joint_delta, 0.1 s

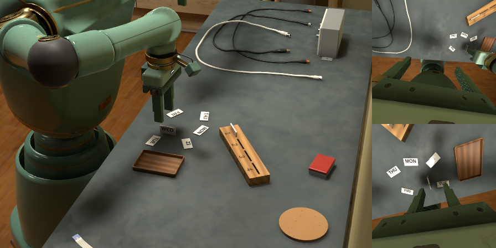R joints 127 40 -103 126 -108 99 -132, 433 -143 72, 0 -1 -100, 9 -100 1, 46. L joints 143 26 -82 106 -97 127 -138, 405 75 279, 0 0 -100, 0 -100 0, 110. Torso joints 162. Camera 1048 -1193 823, -39 74 -54, 89 46 -2

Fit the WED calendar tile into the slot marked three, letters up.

R481480493492477481517500 L500500500500500500501500
